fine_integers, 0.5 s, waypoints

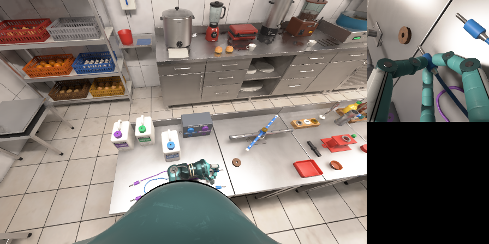R 362 -169 56, 17 -76 -63, -16 61 -77, 11, tips 0 -10 148, 14 8 151, -14 8 150. Base. Camera 105 2 829, 61 1 -79, 2 -100 0
36241,-16910,5573,-3320,27473,-13069,1138,0,-951,14813,1425,823,15054,-1386,800,15049,0,0,0

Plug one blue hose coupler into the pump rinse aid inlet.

44133,-13101,5954,-9638,25260,-10732,0,0,-131,14350,-1075,-377,13354,1018,-352,13540,-1,0,5
